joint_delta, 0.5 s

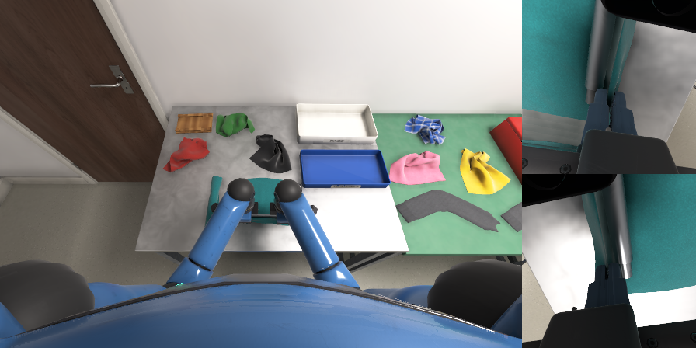R joints -25 -4 104 0 -99 -64, 378 -75 47, 0 0 -100, 100 -2 0, 2. L joints -28 -2 102 0 -99 -64, 381 55 47, 0 0 -100, -100 3 0, 7. Torso joints 806. Base. Head 0 60. Camera 97 0 865, 50 0 -87, 0 -100 0

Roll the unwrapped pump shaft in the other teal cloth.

R514530469499501486498 L515529469500501485498 B500500500
